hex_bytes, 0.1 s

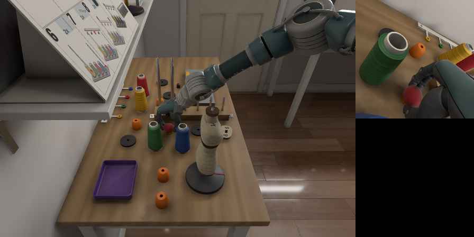R -36 561 631, 2 100 1, -89 2 45, 30, tips 15 24 124, 24 69 126, 7 69 125, -10 43 56, -22 42 51. Base. Camera 591, 0 63 77, 100 1 0

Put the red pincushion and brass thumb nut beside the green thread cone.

8007FB814800800800D7F800800800800800800800800800800800800800800800800800800
